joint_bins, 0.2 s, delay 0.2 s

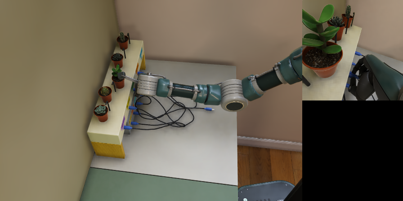R joints 38 12 5 65 -34 -91 103, 632 -427 126, 34 -14 -93, -37 -93 0, 1, tips 14 35 105, 18 57 108, 7 45 63, -10 43 56, -22 42 51. Torso joints 791. Base. Camera 632 421 1134, -4 -61 -79, -99 14 -5

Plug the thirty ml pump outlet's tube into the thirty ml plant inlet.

128 128 128 128 128 127 128 0 127 125 130 127 131 130 128 128 128 128 128 128 128 128 128 128 128 128 128
